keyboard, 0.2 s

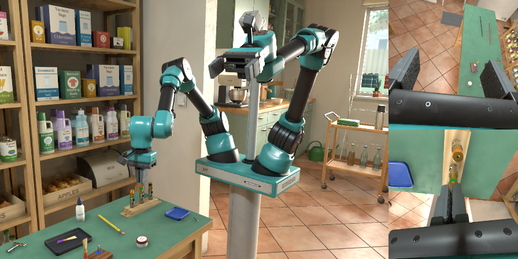R -180 401 1043, 0 100 0, -94 0 34, 4. L 92 7 780, -55 39 -74, -81 -1 59, 94. Camera 518, 1 20 98, 100 -3 0

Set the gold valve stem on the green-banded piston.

R> f3 s1 x4
